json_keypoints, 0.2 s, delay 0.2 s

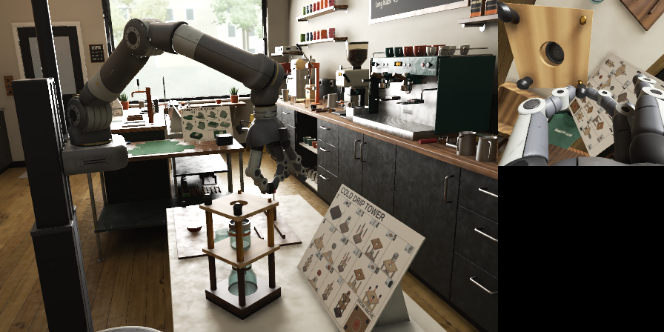R 496 -545 1112, 4 2 -100, 90 44 5, 16, tips 0 -21 175, 30 99 175, 0 18 177, -30 99 175. Base. Camera 119 -1527 1427, 30 92 -25, 95 -32 -4
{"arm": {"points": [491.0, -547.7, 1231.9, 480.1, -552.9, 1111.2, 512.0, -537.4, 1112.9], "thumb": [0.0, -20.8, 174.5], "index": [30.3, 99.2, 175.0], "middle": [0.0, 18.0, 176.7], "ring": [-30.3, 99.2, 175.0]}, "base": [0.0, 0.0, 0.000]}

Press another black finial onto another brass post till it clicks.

{"arm": {"points": [489.0, -547.0, 1223.5, 484.9, -549.1, 1103.2, 503.4, -540.1, 1104.1], "thumb": [0.0, 6.0, 161.5], "index": [30.3, 99.1, 175.1], "middle": [0.0, -22.2, 154.6], "ring": [-30.3, 99.1, 175.1]}}
